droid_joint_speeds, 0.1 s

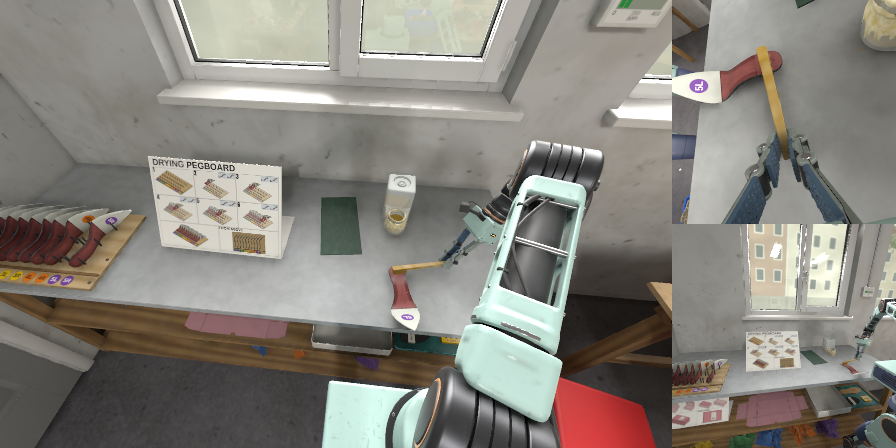R joints 23 68 -7 66 23 76 44, 505 -153 47, -28 46 -84, 96 17 -22, 13. Torso joints 409. Base. Head 6 49. Camera -3 143 762, 66 7 -75, 10 -99 0

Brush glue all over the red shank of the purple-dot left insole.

[-0.02, 0.19, 0.01, -0.39, 0.00, 0.17, 0.11, 0.94, 0.000, 0.000, 0.000, 0.00, 0.00, 0.00]
